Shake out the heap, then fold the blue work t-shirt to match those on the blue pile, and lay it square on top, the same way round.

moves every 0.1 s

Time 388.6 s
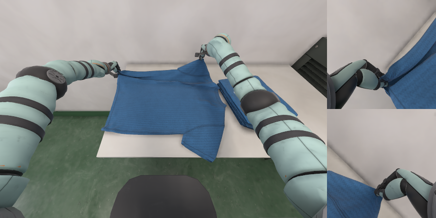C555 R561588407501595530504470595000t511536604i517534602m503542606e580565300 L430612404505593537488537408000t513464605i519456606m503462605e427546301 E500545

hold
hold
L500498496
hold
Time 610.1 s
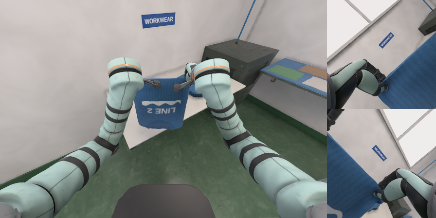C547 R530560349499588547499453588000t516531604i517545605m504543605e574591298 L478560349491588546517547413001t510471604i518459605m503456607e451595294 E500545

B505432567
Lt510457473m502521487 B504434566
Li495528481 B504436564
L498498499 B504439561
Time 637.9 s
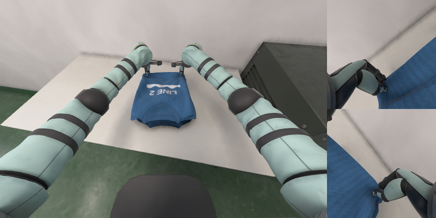C555 R532605390500600500500500600000t519531605i518544606m504540604e570565302 L481605390500600500517500401000t507471604i518462604m502456608e449566301 E500545

hold
Rt501539476i497473484m500490493 Lt512459476i496523484m503519488
Rt497524489i499486492m500499497 Lt508474490i498509494m501508493
Rt495503498i500502498m499509500 Lt507495499i500490502m501496497
Rt494494500i501508499m499512501 Lt506503501i499485502m501492498
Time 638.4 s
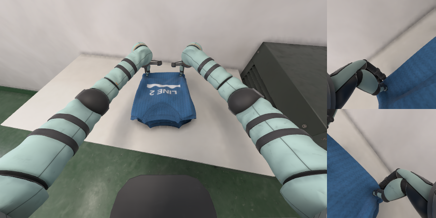C555 R532605390500600500500500600001t517532604i515547606m504545604e569565302 L481605390500600500517500401002t507470604i519458605m502453607e449566301 E500545

Rt494492500i503507499m499510501 Lt506505501i498487500m502493498
Rt495492501i502505500m500507501 Lt505506501i498491499m501494499
Rt496494500m500502500 Lt503505500i500498499m500497499
Ri500500501 Lm499500500
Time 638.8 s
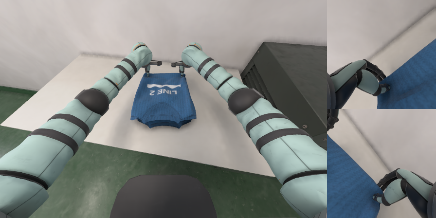C555 R532605390500600500500500600018t512524604i519554605m503555605e570565301 L481605390500600500517500401016t514474605i517445605m504445605e449566300 E500545

Ri499499500m500499500 Li501502500m500501500
Rt501506499i499497499m500498499 Lt500494499
Rt503515496i499492497m500496498 Lt500484496i500507498m500503499
Rt504523492i499488495m500493497 Lt501475491i499513495m500506498
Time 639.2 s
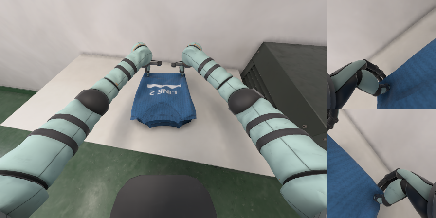C555 R533605390500600500500500600011t512528603i518551604m503552604e570565301 L481605390500600500517500401010t514470603i518448605m504447605e449566300 E500545

Rt503522491i499488495 Lt502478491i499513495m500507497
Rt502515494i500491497 Lt501489496i499507498m500504499
Rt502511496i500493498m501498500 Lt501494498i500505499m500502500
Rt501508498i500494499 L499499497t500497499i500503499m500501500
R499498498t501504499i500496499m500498500 Lt500499500i500502500
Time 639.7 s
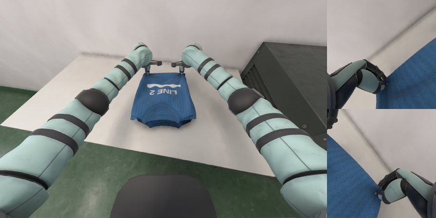C555 R532605390500600500500500600003t513534602i517550604m504550604e570565301 L481605390500600500517500401002t514464602i518450604m503449605e449566300 E500545

Rt500502500i500497499m500499500 Lt500500501i500501500m500501500
Rt500501500i500498499 Lt500501501i500501500
Rt500500501i500499500 Lt500501501
Rt500499500i500500501
Rt500499500m500500501 Lt500502500i500500501
R501498500t500496500i500503500m500503501 L499498500t499505500i500497500m500497500
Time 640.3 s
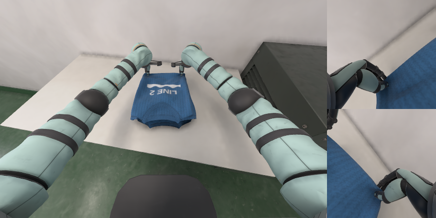C555 R532605390500600500500500600006t513532603i517550605m504550605e570565301 L481605390500600500517500401004t513466604i518450605m503449605e449566300 E500545

R501498502501500500500t500489501i500508500m500508501 L499497502t499512501i500492500m500492500
R500497503502500500500t499486501i500511500m500511500 L500496502501499501500t499516501i500489500m500489500
R500495503502500500500t500488501i500509500m500509500 L500494502502499501500t500515500i500491500
R500493502502500500500t500493500 L499492502503500501500t500512500
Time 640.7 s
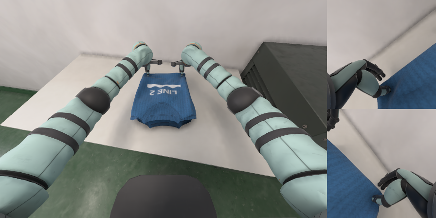C555 R532605392500600502500498600028t513519604i518560605m504560605e568564302 L481604392500600501518501402028t512480604i518440605m503439605e451564301 E500545

R500490501502500500500 L499490500503500500500t500507500i500498500
R501489499503500500500 L500490498502500500500t500501500
R500489498 L500490498502500500500
R500490498502500500500 L500489498502500500500
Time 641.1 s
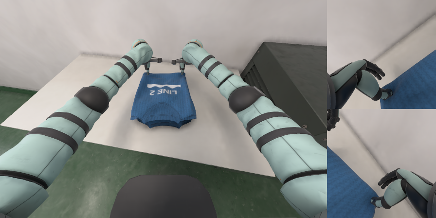C555 R532601393500600505500495600033t513517604i518562605m504562605e569563302 L481601393499600505518505402035t513485604i518438605m503438605e450564301 E500545

R500490498 L499490497t500499500
R500490497501500500500 L499490497501500501500
R500490497501500500500 L500490497
R500490497501500500500 L500490497501500500500
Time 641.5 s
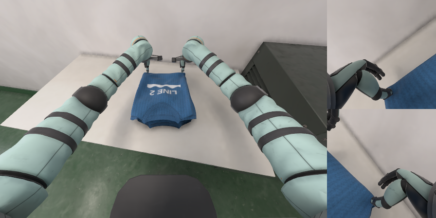C555 R532597392500600507500493600033t513517604i518562605m504562605e571563302 L481597392498600507518507402034t513484604i518438605m503438605e449563301 E500545

R500490497501500500500 L500490497502500500500
R500490497501500500500 L499490497
R499489497501500500500 L499490496501500500500
R500490496502500500500 L500490496501500500500
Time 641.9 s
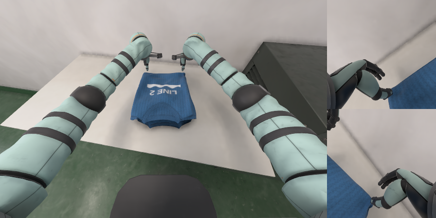C555 R532593392500600509500491600033t513517604i518562605m504562605e572562302 L480593392498600509518509402034t513484604i518438605m503438605e447563301 E500545

R500490495 L500490496501500500500
R500492496 L500492496501500500500
R500494497 L500494496
R500496498
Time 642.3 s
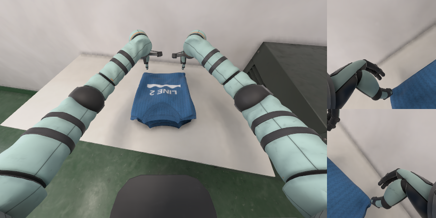C555 R532591391500600510500490600033t513517604i518562605m504562605e573562302 L481590391498599510518510402034t513484604i518438605m503438605e446563301 E500545

R500497498
hold
hold
L500497498
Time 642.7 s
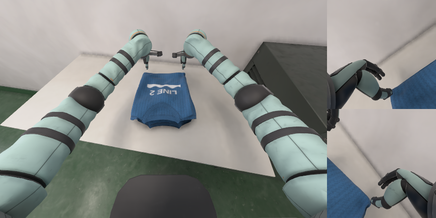C555 R533590391500600510500490600033t513517604i518562605m504562605e573562302 L481590391498600510518510402034t513484604i518438605m503438605e446563301 E500545

R500493498501500500500 L500493498
R500486498e494490498 L500486497501500500500e507489497
R499479497e488482494 L499479497e511480493
R499474496501500500500e486476493 L500474496e514472492
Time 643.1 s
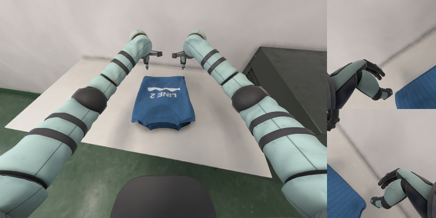C554 R532589393500599511500489599033t513517604i518562605m504562605e572562302 L481589393498599511518511402034t513484604i518438605m503438605e448563301 E500545

R500473496e486475494 L500473496e514470493
R501475498e486474495 L500475497e513470494
R500479499e486474495 L500479499e512470494
R500480499e487474495 L499480499e511470494
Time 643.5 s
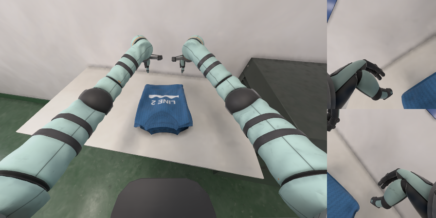C552 R532589399500599511500489599033t513517604i518562605m504562605e567563306 L480589399498599510518511402034t513484604i518438605m503438605e452563305 E500545

R500479499e488473495 L499479498e511469494
R500480498e488473495 L500481497e511469495
R500480497e488473495 L500481497e511467495
R500480497e487472495 L500480498e513465495
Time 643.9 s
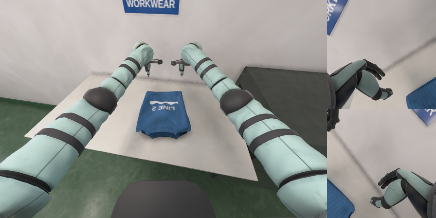C550 R532591403500599511500489599033t513517604i518562605m504562605e563562308 L481591403498599511518511402034t513484604i518438605m503438605e456560307 E500545

R500479498e486470496 L500478498e514463495
R500481498e487470496 L500478496e512465495
R500481498500500500500e486469496 L499474495501500500500e507468495
R500479497e485467496 L499470495502500500500e504470496
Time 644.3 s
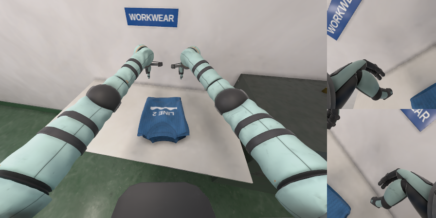C548 R532592407500599511500489599033t513517604i518562605m504562605e558559309 L481590407498599511518512402034t513484604i518438605m503438605e460555308 E500545

R499481497e484465496 L499471494e504470496
R500486497e482463496 L499477494501500500500e507469495
R500492496e484472498 L499486495e506479498
R500496496500500500500e490485499 Le503491499
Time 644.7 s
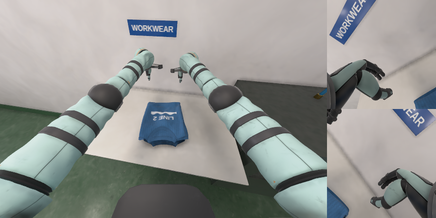C547 R532596410500599510500490599033t513517604i518562605m504562605e552554310 L481591409498599513518513402034t513484604i518438605m503438605e462552309 E500545

R501499497e496496500
Re498499500
hold
hold
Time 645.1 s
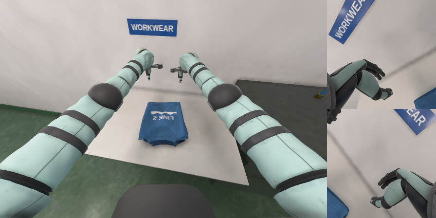C547 R532596410500599510500490599033t513517604i518562605m504562605e551552310 L481591408498599512518513402034t513484604i518438605m503438605e462552308 E500545

R500497488t500495500i500504500m500504500 L498499489t500505500i500495500m500495500
R501499478t500490500i500510500m500510500 L496501480501501500500t500510500i500489500m500489500
R503501469500499500500t500485500i500515500m500515500 L495504471500502500500t500515500i500484500m500485500
R503501463500499500500t500486500i500514500m500514500 L493506465500503500500t500514500i500487500m500487500
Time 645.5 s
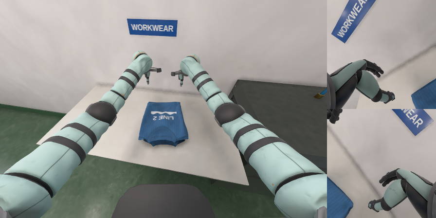C547 R533597400500599511499489599057t513505604i518574605m504574606e562570307 L479592400498599513516514402058t513496604i518425606m503425605e453569307 E500545

R504502460501499500500t500490500 L492507462500503500500t500509500i500492500e476542486
R505502460 L491507462500502500500
R505503462 L492507463499502501500
R505504463500499500500 L492508464499503501500
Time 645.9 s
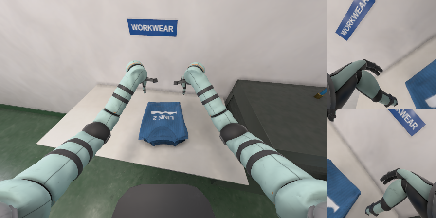C547 R535598384500599513499487599070t513498604i518580605m504580605e570588300 L476596384499599515512515402070t512502604i518419605m503420605e444587300 E500545

R506505464 L491509465499503500500
R506505464 L491508466499502500500
R506505465499499500500e510521481 L492508466499502500500
R507505465500499500500 L491509466499503500500
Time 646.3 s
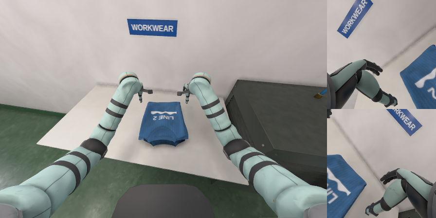C547 R538601369499599514497486599070t513498604i518580605m504580605e575599291 L472600369499599515508515401070t512502604i518419605m503420605e439599290 E500545

R508505465 L491509466500503501500
R509506466500499499500 L491509466500503501500e488519478
R509506467 L490509466499503500500e487517477
R509506467500499500500 L489509467499504500500
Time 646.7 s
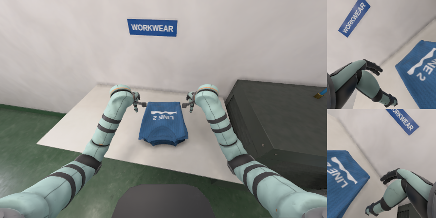C547 R542604355500599515496485599070t513498604i518580605m504580605e579608281 L468604355500599515503515401070t512502604i518419605m503420605e434608280 E500545

R510507467500498500500 L488509467500504500500
R511508467500498500500 L488510467500505500500
R512508468500498500500 L486510468500505500500
R513509468500497500500 L484510469500505500500
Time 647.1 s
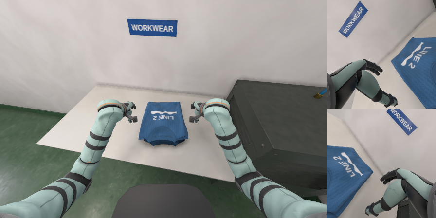C547 R547608341499599516493484598070t513498604i518580605m504580605e584615269 L462609341501599517495517401070t512502604i518419605m503420605e427615267 E500545

R513510468500497500500 L483510469500505501500
R514511469500498500500e519507469 L482510470500505501500
R515511470500498500500e521504467 L482511470500506500500
R515511470500498500500 L481511470500506500500
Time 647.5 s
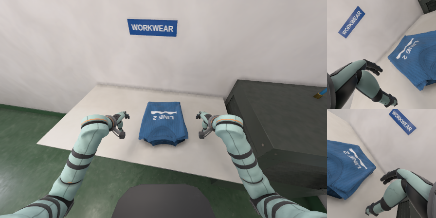C547 R552613330498599517490483598070t513498604i518580605m504580605e592618254 L456614330502598517488517402070t512502604i518419605m503420605e417618251 E500545

R516512470500498500500 L480511471500505500500
R516512471500498500500 L480511472500505500500
R513509477500498500500 L484508477500504500500
R510507484 L488505484500503500500
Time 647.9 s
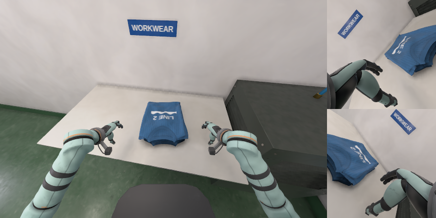C547 R559618318498598518486482597070t513498604i518580605m504580605e601618238 L447619318503598518480518404070t512502604i518419605m503420605e407616235 E500545

R505503492500499500500 L494502492
hold
hold
L500499501
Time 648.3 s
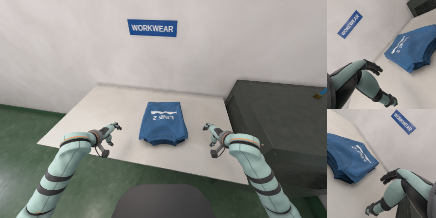C547 R560619316498598518486482597070t513498604i518580605m504580605e602617234 L446619316503598518479518404070t512502604i518419605m503420605e406615231 E500545

hold
hold
hold
L500499500
hold
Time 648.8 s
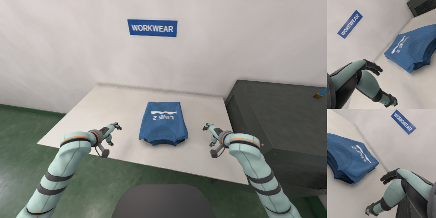C547 R560619316498598518486482597070t513498604i518580605m504580605e602617235 L446619317503598518479518404070t512502604i518419605m503420605e406615232 E500545

hold
hold
L504500503500503500500t500494500i500505500m500506500
L509502507499507500500t500488500i500511500m500512500
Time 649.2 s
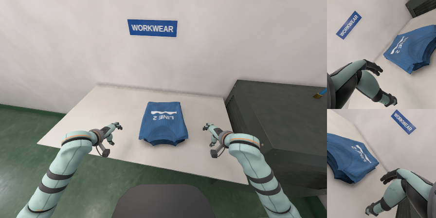C547 R560619316498598518486482597070t513498604i518580605m504580605e602617235 L447620318504598517476517404064t513499604i518422606m503423605e406615232 E500545

L514504511499511501500t500488500i500511500m500512500
R501499500 L517506514498514501500t500488500i500511500m500512500
L518507516498515501500t500489500i500511500m500512500
L518507516498515501500t500490500i500510500m500505500
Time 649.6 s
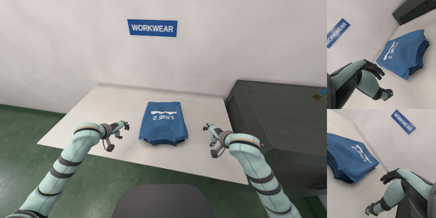C547 R560619316498598517486482597070t513498604i518580605m504580605e602617234 L455624324505599513456514411034t513485605i518437606m503439605e404613242 E500545

L518507514498515501500t500497500i500506500m500505500
L518507514499515501500t500497500i500503500
L517508514499515500500t500497499i500504499
L517508513498515500500t501484496i499512497m500505498
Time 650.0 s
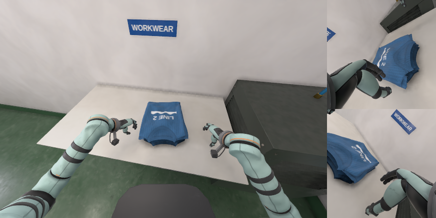C547 R560619316498598517486482597070t513498604i518580605m504580605e602617234 L462628331506599509437511423024t513480604i518443605m503442605e405611252 E500545

L517508513498515501500t500497500i500502500m500501500
L517508513499515501500t500503501i500496501m500499501
L517509512499515501500
L517509512498515501500i500497500
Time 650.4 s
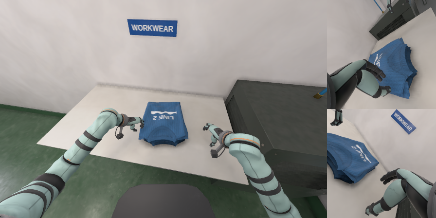C547 R560619316498598517486482597070t513498604i518580605m504580605e602617234 L470633337506600504420507440024t513479604i518442605m503442606e408609263 E500545

L517509512499515502500t500501500
L517509511499515502500
L516510511499515502500
L516511511500515502500
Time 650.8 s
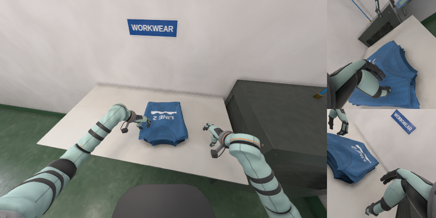C547 R560619316498598517486482597070t513498604i518580605m504580605e602617234 L477638342503600501408503460024t513479604i517442605m503442606e414606273 E500545

L516511510500515502500e522497520
L515510510499515502500
L513509508500512502500
L509506505500508501500
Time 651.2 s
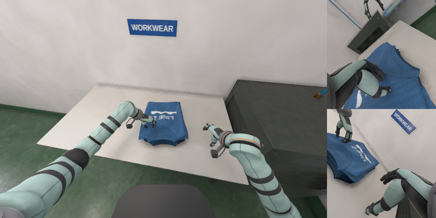C547 R560619316498598517486482597070t513498604i518580605m504580605e602617234 L483643346500600500402500480024t513479604i517442605m503442606e423604281 E500545

L504502502500504501500
hold
hold
L499500499
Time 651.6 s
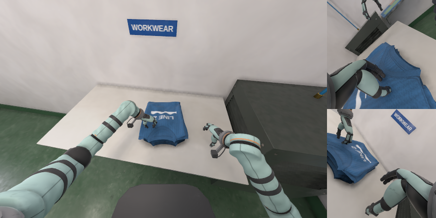C547 R560619316498598517486482597070t513498604i518580605m504580605e602617234 L484644347500600500402500482024t513479604i517442605m503442606e425603283 E500545

L499502499
L500505498
L500506498
L499507499
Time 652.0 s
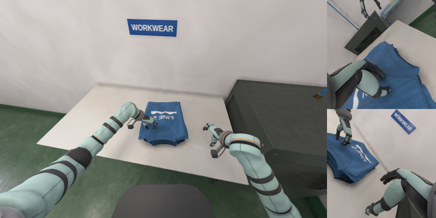C547 R560619316498598517486482597070t513498604i518580605m504580605e602617234 L484646347500600500402500482024t513479604i517442605m503442606e425604282 E500545

L499507499
L499505498
L499503498501501499500
hold
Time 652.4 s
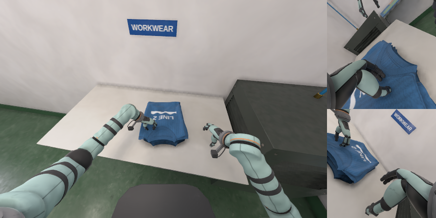C547 R560619316498598517486482597070t513498604i518580605m504580605e602617234 L484649346500600500402500483024t513479604i517442605m503442606e426605281 E500545

L500500499500500500500
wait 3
L499499499
L499500499
L500501499
